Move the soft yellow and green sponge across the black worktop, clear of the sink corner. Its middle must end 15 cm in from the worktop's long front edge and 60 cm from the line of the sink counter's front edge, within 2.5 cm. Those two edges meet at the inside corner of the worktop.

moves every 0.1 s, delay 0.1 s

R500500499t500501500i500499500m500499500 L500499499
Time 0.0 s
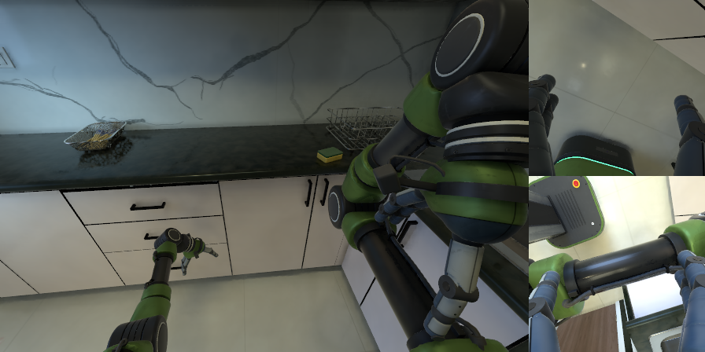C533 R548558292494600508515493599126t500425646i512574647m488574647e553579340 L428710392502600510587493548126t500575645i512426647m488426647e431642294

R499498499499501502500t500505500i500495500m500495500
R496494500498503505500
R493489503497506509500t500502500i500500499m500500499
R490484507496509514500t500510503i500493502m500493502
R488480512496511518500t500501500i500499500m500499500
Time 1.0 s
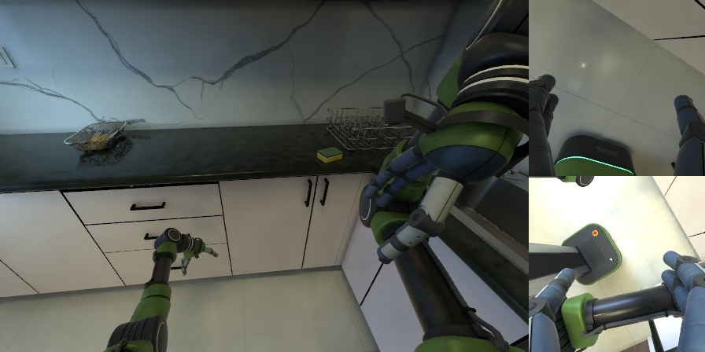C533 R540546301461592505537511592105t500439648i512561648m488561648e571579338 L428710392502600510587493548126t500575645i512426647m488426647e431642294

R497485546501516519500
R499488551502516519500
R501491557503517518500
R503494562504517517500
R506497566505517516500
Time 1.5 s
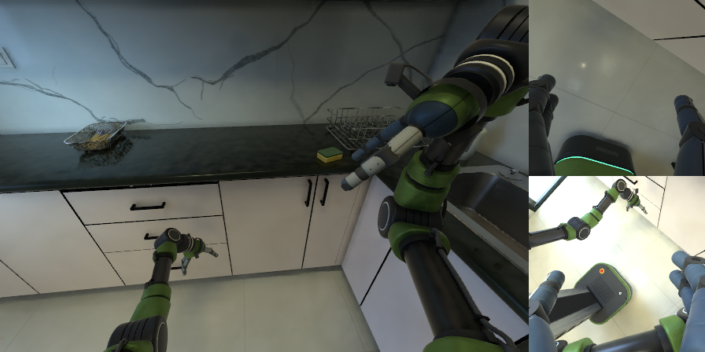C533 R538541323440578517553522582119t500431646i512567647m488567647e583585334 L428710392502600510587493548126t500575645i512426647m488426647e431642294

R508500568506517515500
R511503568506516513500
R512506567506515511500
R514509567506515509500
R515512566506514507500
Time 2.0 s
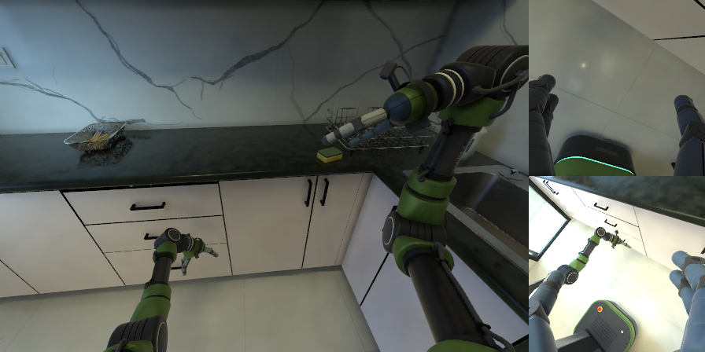C533 R542541353432563537565528570119t500431646i512568647m488568647e587594331 L428710392502600510587493548126t500575645i512426647m488426647e431642294

R516515565506513505500
R517518564506512503500
R518521563505512502500
R520523562505511501500
R521525561505510499500
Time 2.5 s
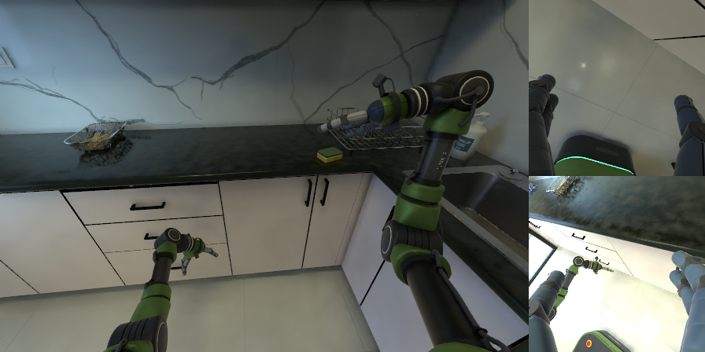C533 R550548381437556554575528560119t500431646i512568647m488568647e587600329 L428710392502600510587493548126t500575645i512426647m488426647e431642294

R522527560506510497500
R522530558506509496500
R523532556505509495500
R524533555505509494500
R524534554505508493500
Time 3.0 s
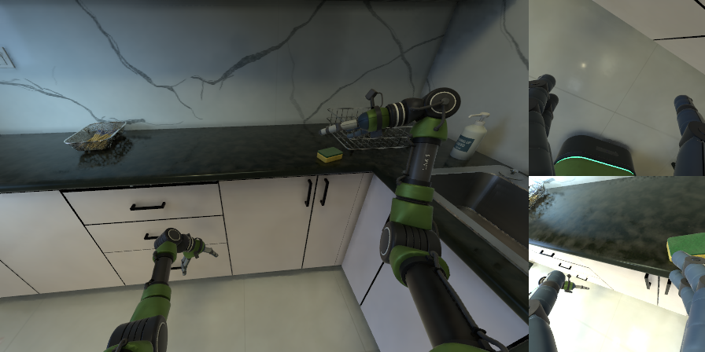C533 R561561407447554565584521551119t500431646i512568647m488568647e586601329 L428710392502600510587493548126t500575645i512426647m488426647e431642294

R525536552505508493500
R525537551505508492500
R526538549505508492500
R525539547505508492500
R522536540505508492500
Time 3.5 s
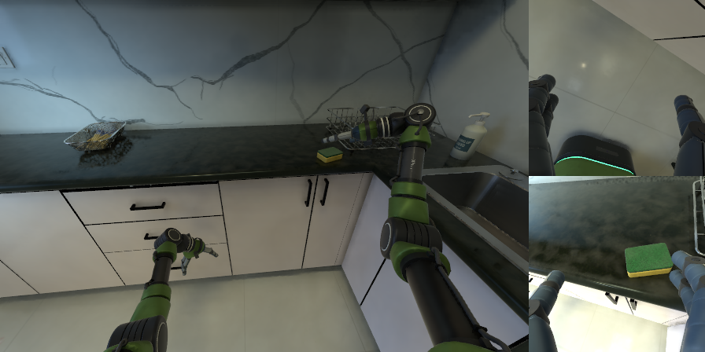C533 R573577430460554574590509542119t500431646i512568647m488568647e586598330 L428710392502600510587493548126t500575645i512426647m488426647e431642294

R518529532504507493500
R511518521503504495500
R505509510502502497500
hold
hold
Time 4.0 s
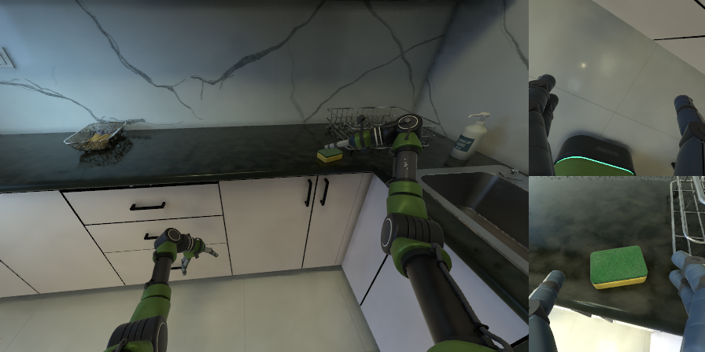C533 R579587441469553579593500536119t500431646i512568647m488568647e586596330 L428710391502600510587493548126t500575645i512426647m488426647e431642294

hold
hold
hold
R498497498
hold
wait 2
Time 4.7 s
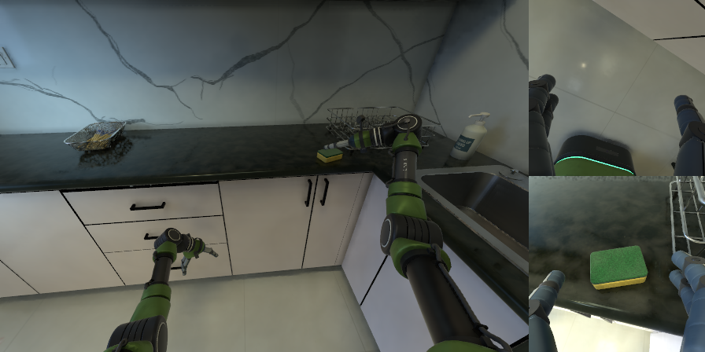C533 R579587441470553579593500536119t500431646i512568647m488568647e586596330 L428710391502600510587493548126t500575645i512426647m488426647e431642294

R499500500
R497507504
R494516510500501500500t500504500i500496500m500496500
R491528518t500503501i500498501m500498501
R488536523t500507502i500495501m500495501
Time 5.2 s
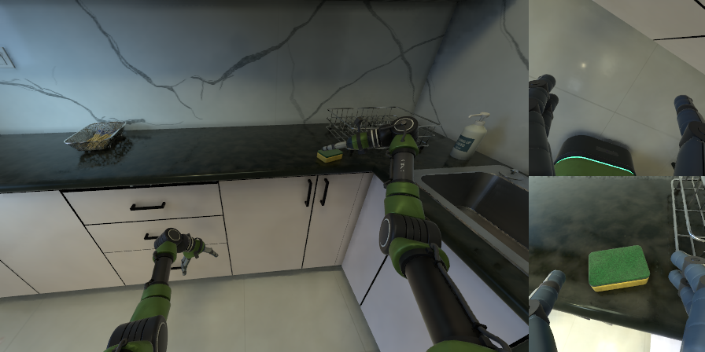C533 R578590443470553579594500535115t500433646i512566647m488566647e585596331 L428710392502600510587493548126t500575645i512426647m488426647e431642294

R489534522t500501500i500499500m500499500
R492527516t500504500i500497500m500497500
R495515509t500507501i500494501m500494501
Rt500499500i500501500m500501500
Rt500503500i500497500m500497500
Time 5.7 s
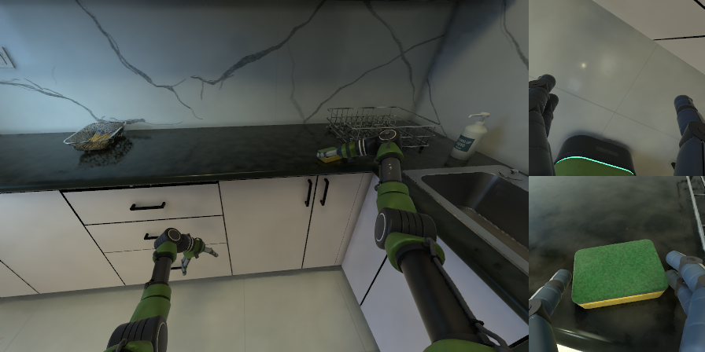C534 R575602451470553579594500535104t500440647i512561648m488561648e582593332 L428710391502600510587493548126t500575645i512426647m488426647e431642294

Rt500500499i500500499m500500499
Rt500508499i500491499m500491499
Rt500508499i500491499m500491499
Rt500508499i500490499m500490499
Rt500503500i500498500m500498500
Rt500509500i500494500m500493500
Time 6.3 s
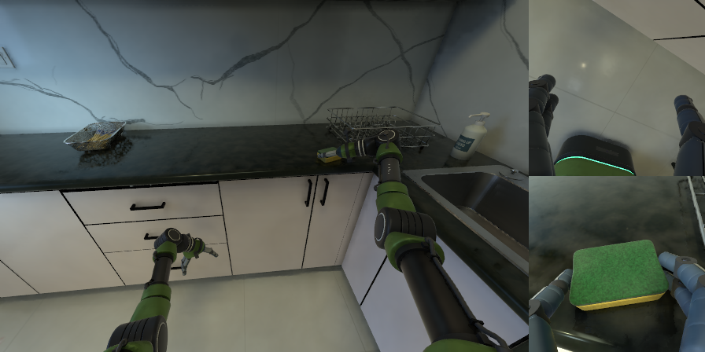C533 R574603451470553579594500535088t500447646i512551646m488552646e582593333 L428710391502600510587493548126t500575645i512426647m488426647e431642294

Rt500513500i500491501m500490501
hold
R499497498t500512499i500490500m500489500
R499490498t500508500i500493500m500492500
R499482499t500505500
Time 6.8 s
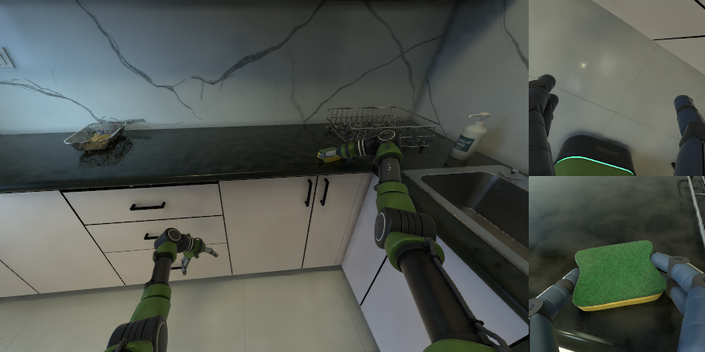C533 R574602451470553579594500535073t500456645i512544647m488547647e582593333 L428710391502600510587493548126t500575645i512426647m488426647e431642294

R499475499
R499474498t500503500i500498500
R500481498t500502500m500496500
Ri500499500
Rt500502500
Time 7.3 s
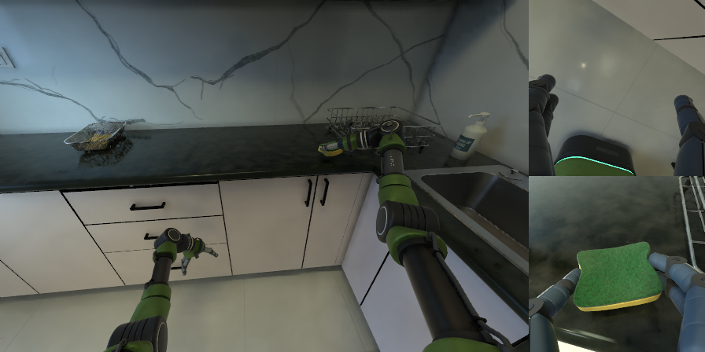C533 R574594451470553579594500535072t500455646i512543647m488546647e582588334 L428710392502600510587493548126t500575645i512426647m488426647e431642294

Rt500502500m500497500
Ri500500499
Rt500502500
R493496498
R483493499500501500500i500499500
R468489500
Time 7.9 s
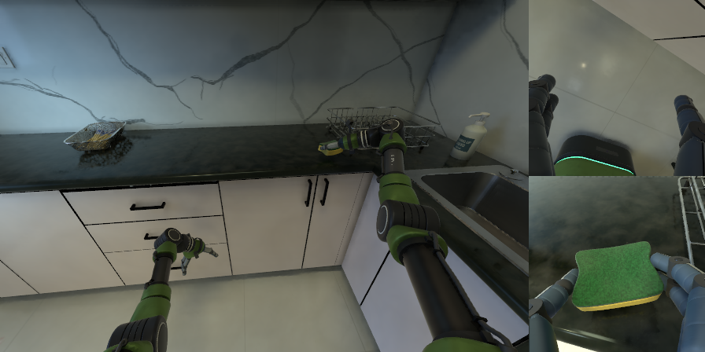C533 R574593451470553579594500535075t500453646i512545646m488547647e582588334 L428710391502600510587493548126t500575645i512426647m488426647e431642294

R452487500501502500500
R439487501501503501500
R431491500501504501500
R428493501502505501500
R427496501502505500500
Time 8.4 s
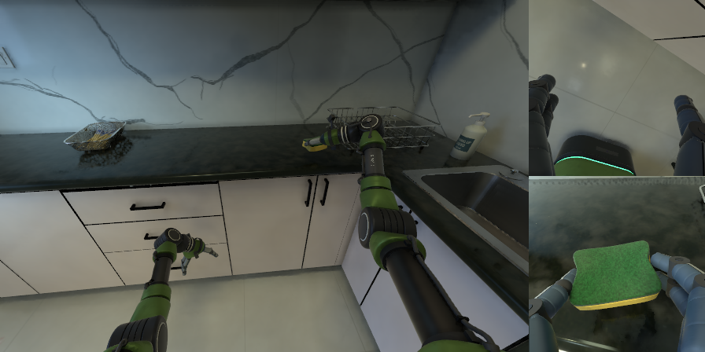C533 R554589452473553581595500532076t500453646i512545646m488547647e571594335 L428710391502600509587493548126t500575645i512426647m488426647e431642294

R427498501502505500500
R427498500502505500500
R427499500501505501500
R427498501501505501500
R427498501502505501500
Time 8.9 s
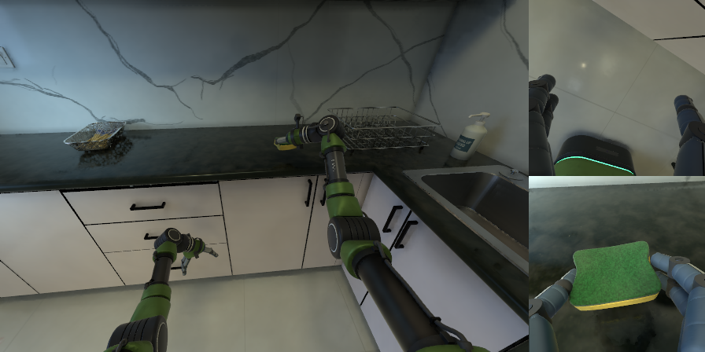C533 R524589453479551583597500524076t500453646i512545646m488547647e553601335 L428710391502600510587493548126t500575645i512426647m488426647e431642294

R428499501502505500500
R428499500502505500500
R428499501501505500500
R428502500501505500500
R429507501501504500500
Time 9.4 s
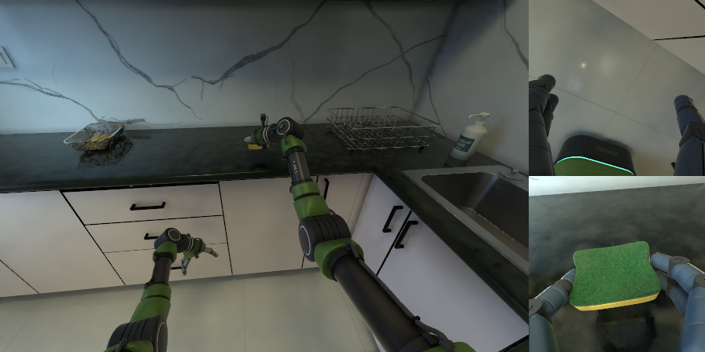C533 R493588455485549586599500517076t500453646i512545646m488547647e535598333 L428710391502600510587493548126t500575645i512426647m488426647e431642294

R435516500502503500500
R444526500
R459532499
R475530499
R489523498500500501500
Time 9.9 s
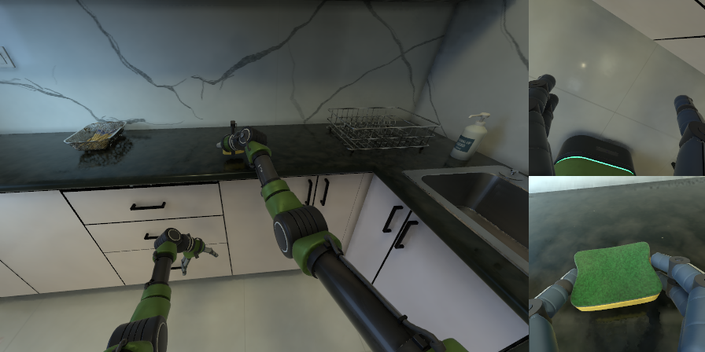C533 R467596456489548587599500513076t500453646i512545646m488547647e521590331 L428710391502600510587493548126t500575645i512426647m488426647e431642294

R497513498
hold
hold
hold
hold
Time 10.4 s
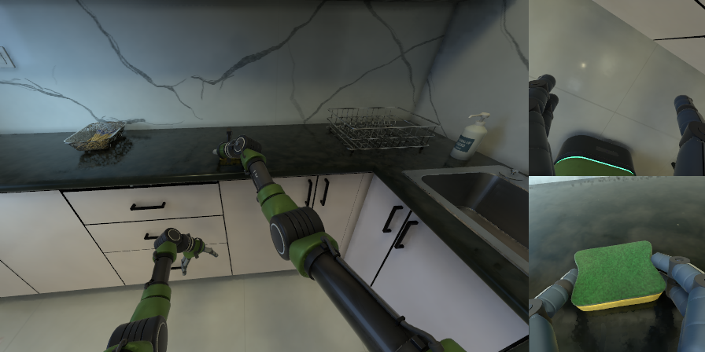C533 R463602456489548587599500513076t500453646i512545646m488547647e520591331 L428710391502600510587493548126t500575645i512426647m488426647e431642294

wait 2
R503499498
hold
R503499498
hold
R502499498
hold
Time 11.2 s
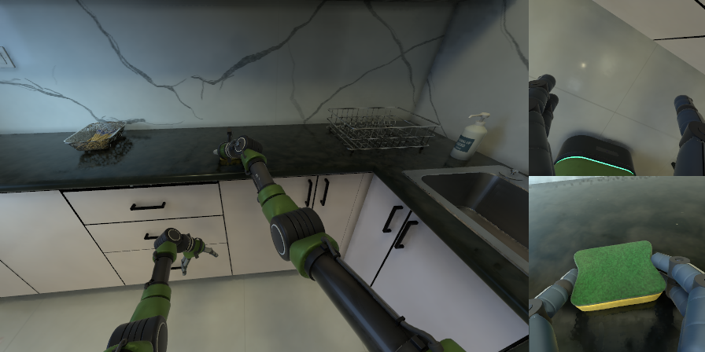C533 R464603456489548587599500513076t500453646i512545646m488547647e520591331 L428710391502600510587493548126t500575645i512426647m488426647e431642294

hold
Rt500503500i500499500m500497500
Rt500497500i500504500m500503500
Rt500489500i500512500m500510500
Rt500486500i500515500m500514500
Rt500488500i500513500m500512500
Rt500493500i500507500m500507500
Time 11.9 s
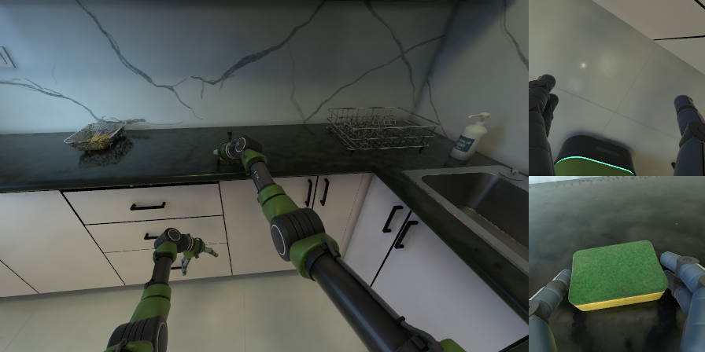C533 R464603456489548587599500513100t500441646i512558647m488558647e520591331 L428710391502600510587493548126t500575645i512426647m488426647e431642294

Rt500498500i500502500m500502500
hold
R501497497t500494500i500507500m500506500
R502491492t500489500i500512500m500512499
R503484485t500489500
R504474477
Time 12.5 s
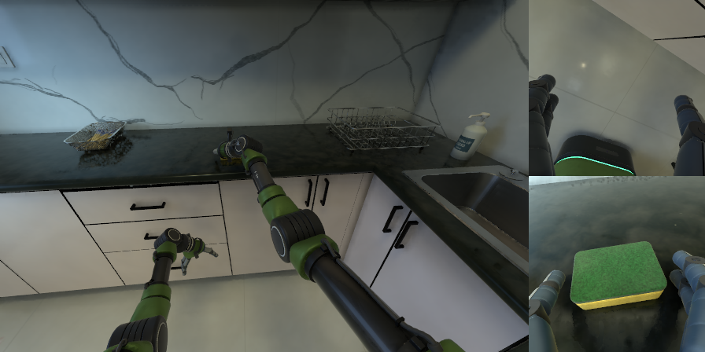C533 R464601455489548587599500513125t500429646i512571647m488571647e520592330 L428710391502600510587493548126t500575645i512426647m488426647e431642294

R505466470
R505459464
R506457462
R506457462
R505460465
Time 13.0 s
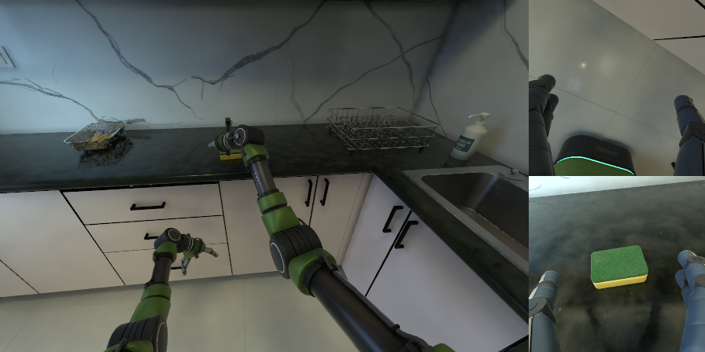C533 R466586442489548587599500513126t500425646i512574647m488574646e520602327 L428710391502600510587493548126t500575645i512426647m488426647e431642294

R504467472
R503476480
R502486488
hold
hold
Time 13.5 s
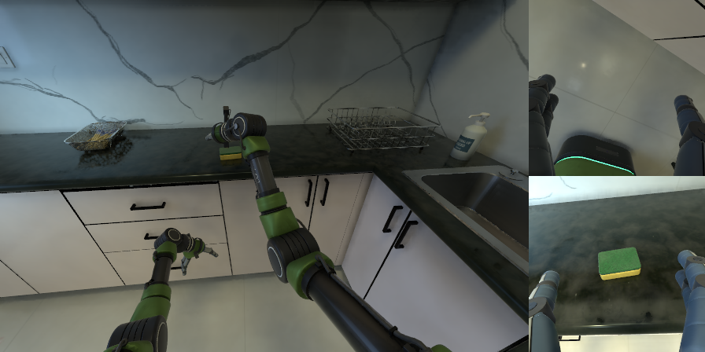C533 R467575432489548587599500513126t500425646i512574647m488574646e518604326 L428710392502600510587493548126t500575645i512426647m488426647e431642294

hold
R501499499
hold
hold
R501499500
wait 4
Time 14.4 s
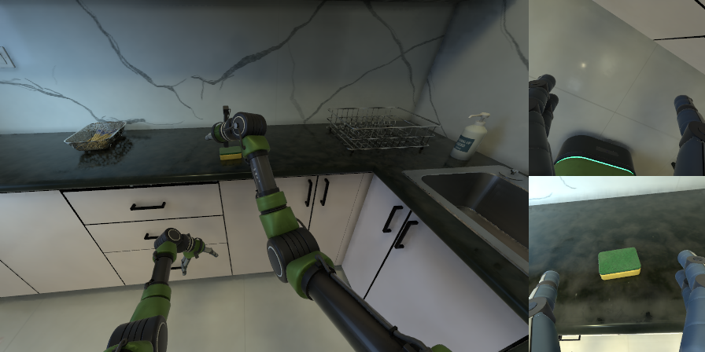C533 R467575432489548587599500513126t500425646i512574647m488574646e518603326 L428710392502600510587493548126t500575645i512426647m488426647e431642294

hold
hold
hold
hold
hold
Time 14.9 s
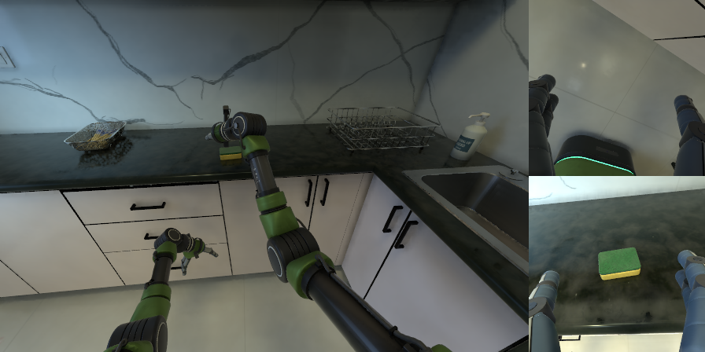C533 R467575432489548587599500513126t500425646i512574647m488574646e518603326 L428710392502600510587493548126t500575645i512426647m488426647e431642294

done
